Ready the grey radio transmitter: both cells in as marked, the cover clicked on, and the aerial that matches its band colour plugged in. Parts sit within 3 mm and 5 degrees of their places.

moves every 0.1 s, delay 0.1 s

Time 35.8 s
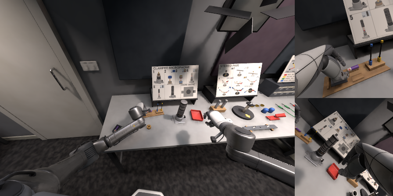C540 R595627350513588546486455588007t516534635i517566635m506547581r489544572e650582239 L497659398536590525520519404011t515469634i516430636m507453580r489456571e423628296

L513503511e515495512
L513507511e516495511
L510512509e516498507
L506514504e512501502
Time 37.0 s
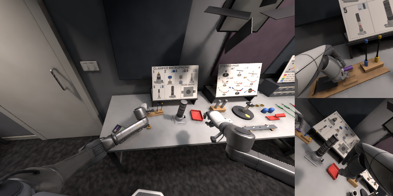C540 R595627350513588546486455588007t516534635i517566635m506547581r489544572e650582239 L503667404536590525521519404009t516467634i516430636m507453580r489456571e432628300

Lt500503501
Lt500502501i500502500
Lt500498501i500505500
Lt500497501i500505500
Lt501496500i501506500
Lt501495500i501506500
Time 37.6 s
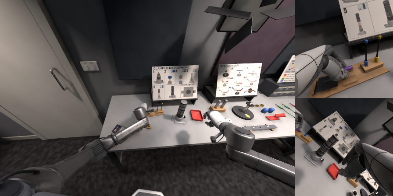C540 R595627350513588547486455588007t516534635i517566635m506547581r489544572e650582239 L503667404536590525521519404005t516465635i517435636m507453580r489456571e432627300

Lt500499500i501506500
Lt500497499i500503499
Lt501493498i501507497m500500498r500500498
Lt501489496i502511495m500500496r500500497
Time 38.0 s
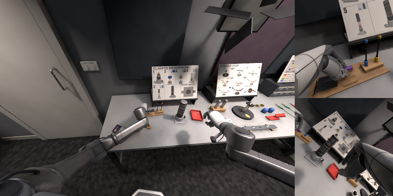C540 R595627350513588546486455588007t516534635i517566635m506547581r489544572e650582239 L503667404536590526521519404002t516464634i517437636m507453580r489456571e432628300

L498503499t501489497r500500497
Lt501489497m500500497r500500497
Lt501489497m500500497r500500497
Lt501489497m500500497r500500497
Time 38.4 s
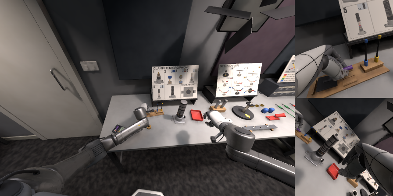C540 R595627350513588546486455588007t516534635i517566635m506547581r489544572e650582239 L503667404536590526521519404001t516462634i518438635m507453575r489456567e432628300

Lt501489497m500500497r500499497
Lt501489497m500500497r500499497
L498502500
L498500500t501489497m500500497r500499497
L498497500
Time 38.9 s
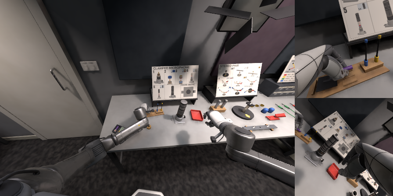C540 R595627350513588546486455588007t516534635i517566635m506547581r489544572e650582239 L503667404536590526521519404001t516462634i518438635m507453571r489455563e432628300

L497492499
L496485497500498500500t501491497i501509497m500499498r500499499
L490481491498494499500t500494498i500506498m500499499r500499500
L483479485497491499500i500505499m500499501r500500502
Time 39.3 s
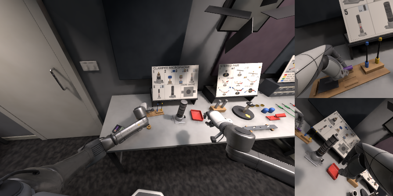C540 R595627349513588546486455588007t516534635i517566635m506547581r489544572e650582238 L502664403536590526522519404001t516463634i517438635m507452569r489454560e431627299

L472480478495487498500t501493498i501506498e487506489
L464482472494485498500t501492498i501508498e485508484
L458487468494483498500t501491498i502510497m500500499r500500499e485511478
L456490466494482497500t501490497i502511497e487512475
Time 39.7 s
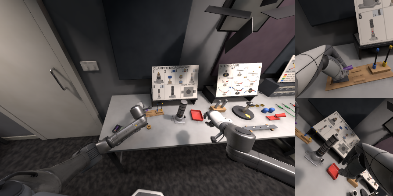C540 R595627349513588546486455588007t516534635i517566635m506547581r489544572e650582239 L492656395534590526538512409002t516463634i517437635m507452569r489454562e426630294

L455493465493481497500t501489496i502511496e488512473
L455495464493481497500t501488496e490511472
L454498464494481496500t501489497e490510470
L454499464494481496500t501489497e490510469
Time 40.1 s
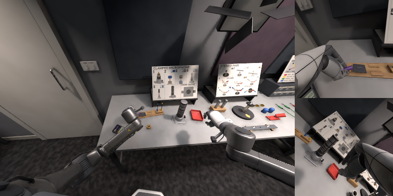C540 R595627350513588546486455588007t516534635i517566635m506547581r489544572e650582239 L475653381532591527561502421002t516463634i518438635m507452568r489454561e420635282

L453501464494481496500e491509469
L454504464494482495500
L456508466495482495500
L460511469496483495500
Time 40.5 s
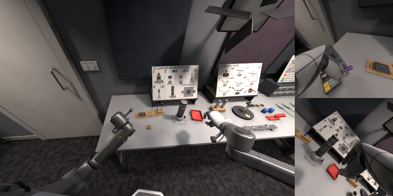C540 R595627350513588546486455588007t516534635i517566635m506547581r489544572e650582239 L456654367531591529579492439002t516463634i518438635m507452568r489454561e416639268

L468514475497486496500
L477515482498489497500e497503480
L487512489498493498500
L493508495499496499500t501492498i501507498
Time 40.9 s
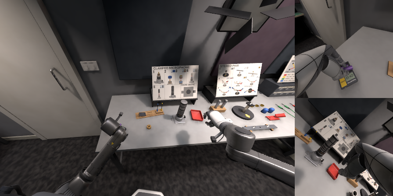C540 R595627350513588546486455588007t516534635i517566635m506547581r489544572e650582239 L443659357531590531589484457002t516463634i518438635m507452568r489454561e415642256

Lt501495499i500504499m500500501
Lm500500502r500500502
Lr500501502
Lm499501502r500501502
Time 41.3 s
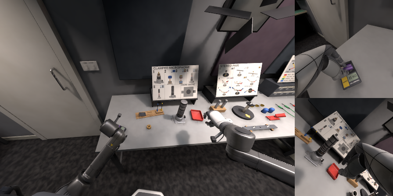C540 R595627350513588546486455588007t516534635i517566635m506547581r489544572e650582239 L442661356531590531590483460002t516463634i517437636m507452569r489454561e415642254

hold
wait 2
L499499499499499500500
L499499500498499501500
L500500502496499502500
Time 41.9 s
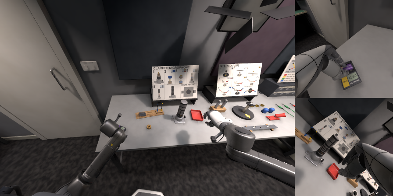C540 R595627350513588546486455588007t516534635i517566635m506547581r489544572e650582239 L442661356531590531590483460002t516463634i517437636m507453571r489455563e415642255

L500501502495499502500
L500503502495500501500
L499506501497500501500
L499506499
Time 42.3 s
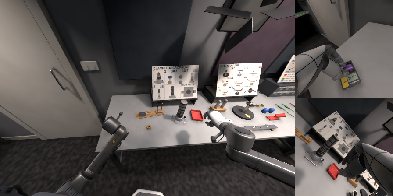C540 R595627350513588546486455588007t516534635i517566635m506547581r489544572e650582239 L442662357528592526591483462002t516463634i517437636m507453571r489455563e416642259

L499504499
L499502499
hold
Lm500500501r500500501
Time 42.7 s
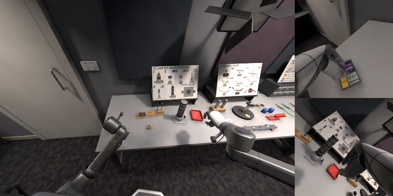C540 R595627350513588546486455588007t516534635i517566635m506547581r489544572e650582239 L442663357528593525591483463002t516463634i517437636m507453571r489455563e417642259

Lt501493498i501506498
Lt501492498i501508498m500499499r500500499
Lt501491497i501509497m500499498r500499498
Lt501490497m500499497r500499498
Lt502489496i502510496r500499498
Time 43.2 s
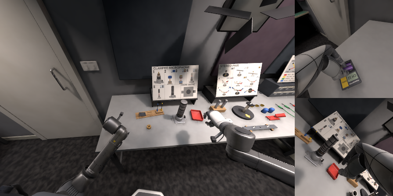C540 R595627350513588546486455588007t516534635i517566635m506547581r489544572e650582239 L442663357528593525591483463002t516463634i517438636m507452571r489455563e417642259

Lt501491497i501508497
L499500499t500497499i500503499m500500501r500500501
L499499499t500501500i500499500
L499498499
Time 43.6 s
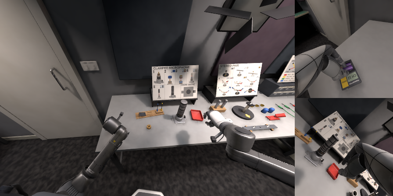C540 R595627350513588546486455588007t516534635i517566635m506547581r489544572e650582239 L442663357528593525591483463002t516463634i517438635m507451569r489454561e417642259

L499496500499500501500t500501500i500499500
L500496500497501503500t500501500i500498500m500501501r500501500
L501496500495501505500t499504500i499495500m500500502r500502504
L502496501493501508500t499503500m500501507r500502506
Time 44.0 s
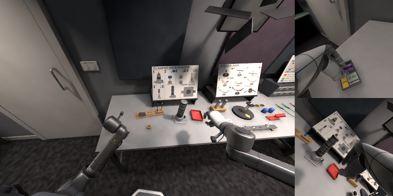C540 R595627350513588546486455588007t516534635i517566635m506547581r489544572e650582239 L442663357526594523591484463004t516465634i517437635m507452570r489454562e417642260

L502496502491501511500t500501500r500501506
L503497502490501512500m500499504r500501504
L503497502490501512500m500500502r500500503
L502497503491501510500m500500502r500500502e524499517
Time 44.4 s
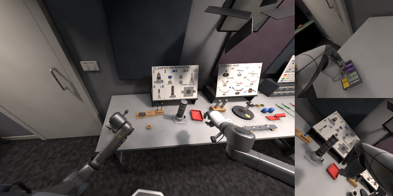C540 R595627350513588546486455588007t516534635i517566635m506547581r489544572e650582239 L442662357513599511592492463009t516467634i517432635m507452577r489456569e420640269

L501497501493502508500e538505505
L501499499495506505500m500500502e526505497
L500500498498512504500
L498500499500523502500
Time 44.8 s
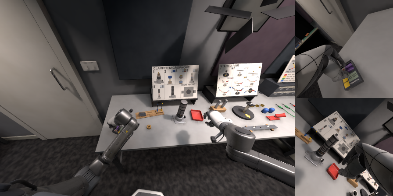C540 R595627350513588546486455588007t516534635i517566635m506547581r489544572e650582239 L443661357502600501591499459008t516467634i516432635m507452579r489456571e429641272

L498500499500534500500
L498499499500544499500e448492483
L499499499500550499500
L499499499500553499500e432478486
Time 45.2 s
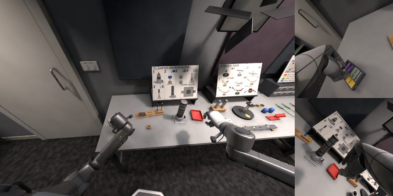C540 R595627350513588546486455588007t516534635i517566635m506547581r489544572e650582239 L443661357499600499565500424008t516467634i516432635m507453580r489456571e416640267

L500499499501554499500
L499499499501551498500
L499499498500546498500
L499500498500534498500
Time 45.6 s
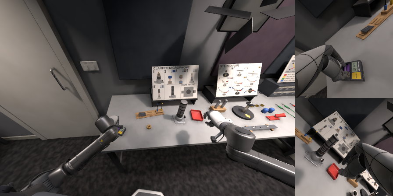C540 R595627350513588546486455588007t516534635i517566635m506547581r489544572e650582239 L443661358498600500497500400008t516467634i516432635m507453580r489456571e390629264

L500502499500521497500
L500505499500510498500
L499508499
L499510498
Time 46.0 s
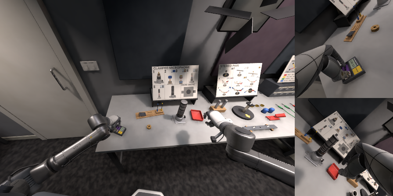C540 R595627350513588546486455588007t516534635i517566635m506547581r489544572e650582239 L443662357499600500463499407008t516467634i516432635m507453580r489456571e379620265

L499511498
L499509498
L499508498
Lt500500501
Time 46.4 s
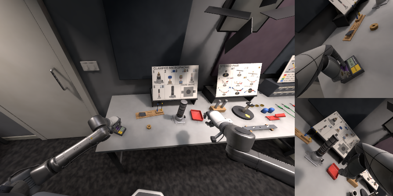C540 R595627350513588547486455588007t516534635i517566635m506547581r489544572e650582240 L443665357499600501462500407009t516467634i517433635m507453580r489456571e379621265

Li500499501
hold
hold
hold
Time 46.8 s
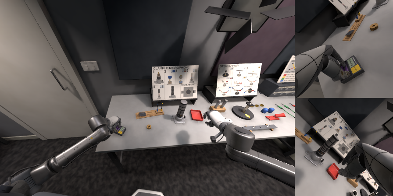C540 R595627350513588547486455588007t516534635i517566635m506547581r489544572e650582240 L443664358499600500462500407008t516467635i517433636m507453580r489456571e379621265

L499507498i500498500
L499505499t499504500i499494500
L499499499t499509500i500489500
L499491499500500499500t498514499i500484500
L499481499t498517499i500481499
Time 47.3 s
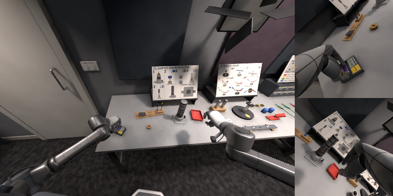C540 R595627350513588546486455588007t516534635i517566635m506547581r489544572e650582239 L443664357499600500462499407016t515471634i517426635m507452580r489456571e379620265

L499475498t498516499i500485499
L500474498t499507500i500495500
L500478499t500500501i500502501
L500485500t501497501i500504501
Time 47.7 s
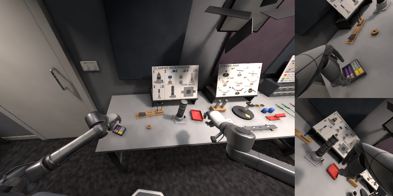C540 R595627350513588546486455588007t516534635i517566635m506547581r489544572e651582239 L443655357500600500462500407040t512487634i517411635m507452580r489456571e377618266

L500492499
hold
L499498499
hold
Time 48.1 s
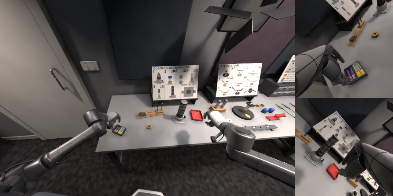C540 R595627350513588546486455588007t516534635i517566635m506547581r489544572e651582239 L443652357500600500462500407036t513485634i517414636m507452580r489456571e376616268

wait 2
Lt500502500i500497501
Lt498510501i499488501
Lt497519500i500480500
Lt497521499i500480498
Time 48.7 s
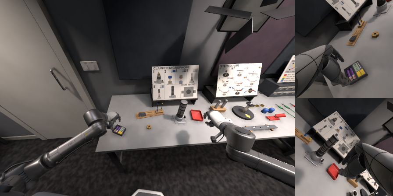C540 R595627350513588546486455588007t516534635i517566635m506547581r489544572e650582239 L443652357500600500462500407047t512492635i516405637m507452580r489456571e376616268

Lt498514498i501488498
hold
Li500498499
Lt500501500
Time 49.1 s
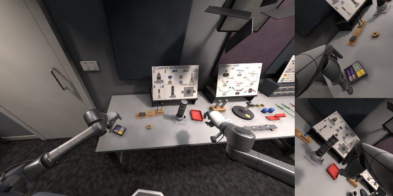C540 R595627350513588546486455588007t516534635i517566635m506547581r489544572e650582239 L443652357500600500462500407072t509510633i517390635m507452580r489456571e376616268

L500500499t500497500i499501500
L501500501500501500500t501493501i500503500
L503500503500502500500t502490501i500505500
L509499508499505501500t501491501i500506499
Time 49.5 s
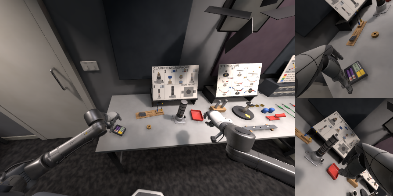C540 R595627350513588546486455588007t516534635i517566635m506547581r489544572e650582239 L443652357500600500461500408065t509505634i516397637m507452580r489456571e376616268

L515499513498508501500t501496499
L522499519497512501500t501496499i500502498
L526500524497515501500t501493499i500504499
L530498528497517502500t502491495i500507495
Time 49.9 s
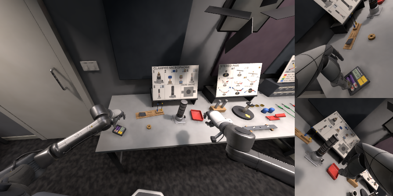C540 R595627350513588546486455588007t516534635i517566635m506547581r489544572e651582239 L450652364498600497450496414053t511496634i516403636m507452580r489456571e379614277

L532498530497518502500t502490492i500509492
L533497530497518503500t503491490i500509490
L533498530497518503500t502491493i500509493
L534499529498518503500t502491496i501509496
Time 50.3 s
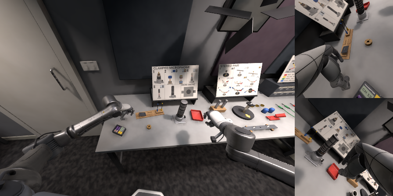C540 R595627350513588546486455588007t516534635i517566635m506547581r489544572e650582239 L463652376492599493430489430033t514483625i516416626m507452580r489456571e387609296

L534500529498519502500t501493499i500504499
L533502529498518503500i500503500
L532503529498518503500t499502502i500503499
L530507527499517503500t499496501i502513496m500501498r500500498
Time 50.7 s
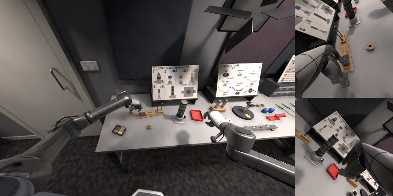C540 R595627349513588546486455588007t516534635i517566635m506547581r489544572e650582239 L476653388485599492414483451022t515475623i517422624m507452580r489456571e402603314

L527509524500516503500t499504499i500502500m500501500r500501500
L520512518500513503500t500501498r500500501
L514512511500510502500t500498499r500500501
L506511505500507501500
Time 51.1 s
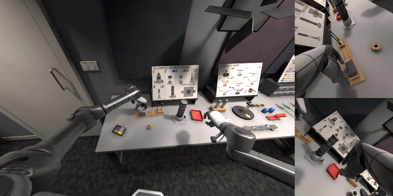C540 R595627349513588546486455588007t516534635i517566635m506547581r489544572e650582238 L486658397479598493407478471022t515477622i517426623m507453580r489457571e419597325

L502506502501504501500
hold
hold
hold
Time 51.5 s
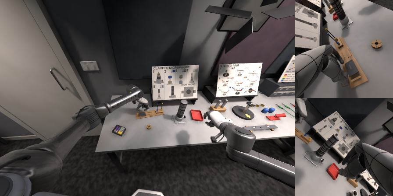C540 R595627349513588546486455588007t516534635i517566635m506547581r489544572e650582238 L488660399478597494406477475018t516474622i517425623m507453580r489457571e424596327

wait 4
L501500498
L502502497500500499500
L504507495
L504511494501501498500
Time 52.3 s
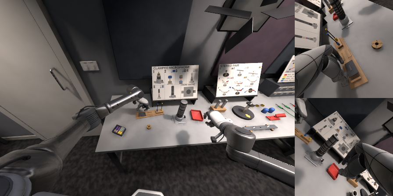C540 R595627349513588546486455588007t516534635i517566635m506547581r489544572e650582238 L488661399478597495406478475018t516473622i517425623m507453580r489457571e424596327

L503514494501501498500
L500514495
L498511497500500499500
L498508498
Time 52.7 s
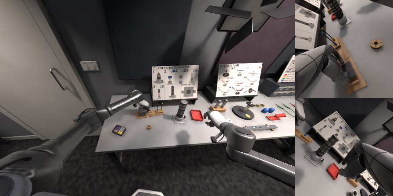C540 R595627349513588546486455588007t516534635i517566635m506547581r489544572e650582238 L490666397480598496405480476018t516473622i517425623m507453580r489457571e425600325

L498504499
L499503498
hold
hold
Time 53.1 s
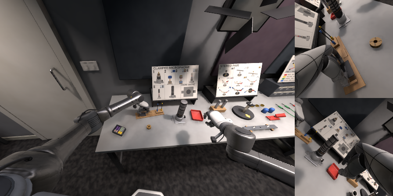C540 R595627349513588547486455588007t516534635i517566635m506547581r489544572e650582239 L490668397481598496405480476018t516474622i517425623m507453580r489457571e425600325

hold
Li500499501
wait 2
Lt500496500i500502501
Lt501495500i500504501
hold
Lt500501500i501505500
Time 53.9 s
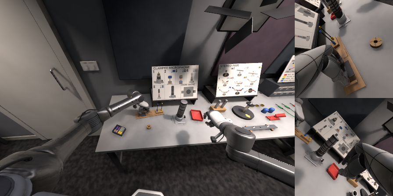C540 R595627350513588546486455588007t516534635i517566635m506547581r489544572e650582239 L490668397481598496405480476016t516472622i517427623m507453580r489457571e426600325

L497503498500500500500
Li501505500
Li500504500
Li500504501
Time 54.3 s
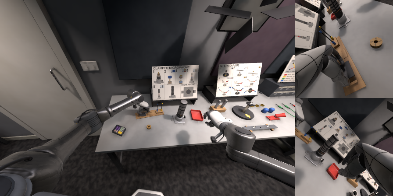C540 R595627350513588546486455588007t516534635i517566635m506547581r489544572e650582239 L490668397481598496405481476015t516473622i518431623m507453580r489457571e425601325

Li500504501
Li500504501
Li501504500
Li500504500
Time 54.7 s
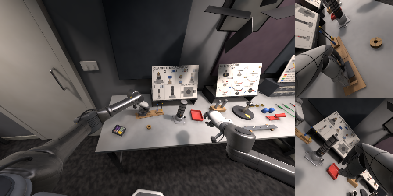C540 R595627350513588546486455588007t516534635i517566635m506547581r489544572e650582239 L490668397481598496405481476013t516473622i519436623m507453580r489457571e425601325

Li500504500
Li500504501
Li500501501
Lt500497500i500501500m500499500r500500499
Lt500494499i500503498m500500497r500500497
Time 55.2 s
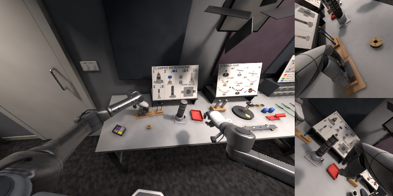C540 R595627350513588546486455588007t516534635i517566635m506547581r489544572e650582239 L490668397481598496405481476011t516474622i519439623m507453580r489457571e425601325

Lm500500496r500500497
Lr500500497
Lm500500497r500500497
Lm500500497r500500497
